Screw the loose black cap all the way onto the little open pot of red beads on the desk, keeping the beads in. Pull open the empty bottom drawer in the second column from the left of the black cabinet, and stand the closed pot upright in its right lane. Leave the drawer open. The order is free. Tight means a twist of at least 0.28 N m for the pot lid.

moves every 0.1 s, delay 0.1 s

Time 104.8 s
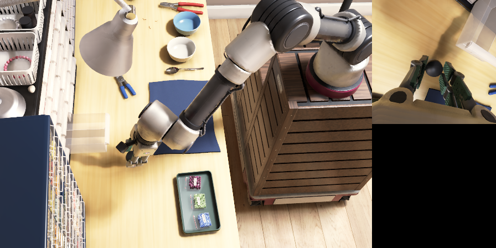C557 R468796414476597507476488596038

R497502500494500479500
R498502501496500485500
R500503501
R502505501
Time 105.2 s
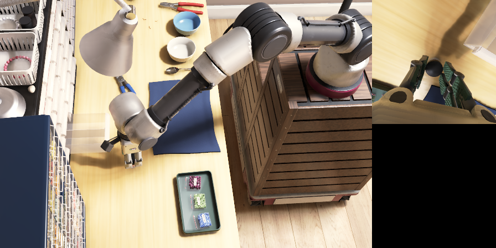C557 R467797413499600501474499597038

R503508501
R503509502500500499500
hold
R502509502500500499500
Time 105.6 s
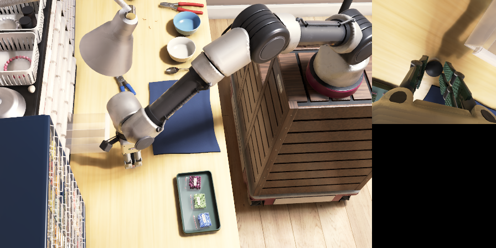C557 R467797414499600500474500597038

hold
hold
R503509502500523500500
R503509502501547500500
R503509502501560499500
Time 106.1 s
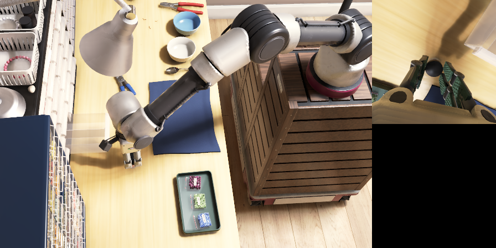C557 R467797414499600499493501600038

R502509502501561499500
R503509502500561499500
R503509502501561499500
R503508502501562499500
